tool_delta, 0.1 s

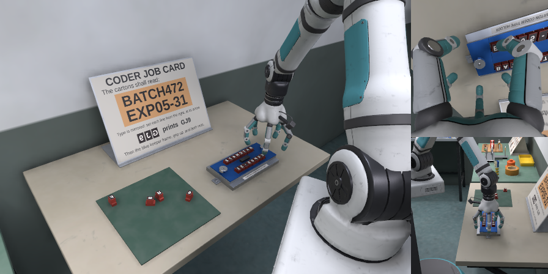R 241 542 824, 0 100 0, -88 0 48, 108, tips 0 -67 147, 57 -18 147, 35 48 147, -35 48 147, -57 -18 147. Camera 604, 3 55 84, 100 -6 0

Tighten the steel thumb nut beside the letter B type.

R500500501499499453481t500509500i489503500m493491500r507491500l511503500
